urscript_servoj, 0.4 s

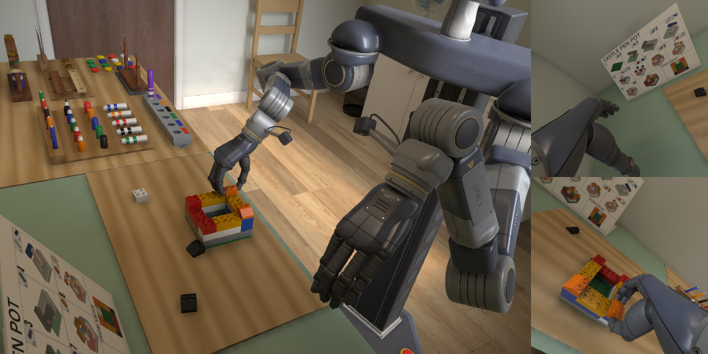R joints 90 64 -104 132 31 -75 59, 384 -270 90, 2 3 -100, 98 -22 1, 30, tips 16 24 124, 23 69 125, 7 69 124, -10 43 56, -22 42 51. L joints 20 66 -28 96 27 -115 22, 547 187 287, 0 0 -100, -100 0 0, 96, tips 15 12 123, 21 -106 124, 4 -106 125, -13 -107 122, -28 -104 102. Torso joints 514. Base. Camera 962 393 718, -61 -57 -55, -74 66 12
servoj([1.5710, 1.1250, -1.8217, 2.3029, 0.5392, -1.3025, 1.0262]) # right
rq_move(175) # right
set_thumb([0.016, 0.024, 0.124]) # right
set_index([0.023, 0.069, 0.125]) # right
set_middle([0.007, 0.069, 0.124]) # right
set_ring([-0.010, 0.043, 0.056]) # right
set_little([-0.022, 0.042, 0.051]) # right
servoj([0.3503, 1.1470, -0.4824, 1.6739, 0.4742, -2.0143, 0.3868]) # left
rq_move(0) # left
set_thumb([0.015, 0.012, 0.123]) # left
set_index([0.021, -0.106, 0.124]) # left
set_middle([0.004, -0.106, 0.125]) # left
set_ring([-0.013, -0.107, 0.122]) # left
set_little([-0.028, -0.104, 0.102]) # left
set_torso([0.514])
set_base([0.000, 0.000, 0.0000])

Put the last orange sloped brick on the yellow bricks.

servoj([1.5877, 1.2035, -1.7167, 2.3121, 0.7293, -1.2580, 0.8890]) # right
rq_move(157) # right
set_thumb([0.016, 0.021, 0.124]) # right
set_index([0.023, 0.072, 0.125]) # right
set_middle([0.007, 0.072, 0.124]) # right
set_ring([-0.010, 0.042, 0.059]) # right
set_little([-0.022, 0.041, 0.053]) # right
servoj([0.3504, 1.1473, -0.4819, 1.6765, 0.4746, -2.0161, 0.3875]) # left
